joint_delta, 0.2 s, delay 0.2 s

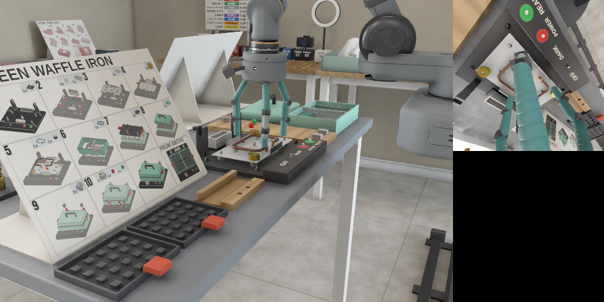R joints -6 -4 19 136 -6 28 91, 473 62 55, 1 1 -100, -100 -1 -1, 115. Torso joints 711. Base. Camera 43 1014 355, 46 -83 -31, -88 -48 0

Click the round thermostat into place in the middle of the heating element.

R552491526334448658352456 B500500500
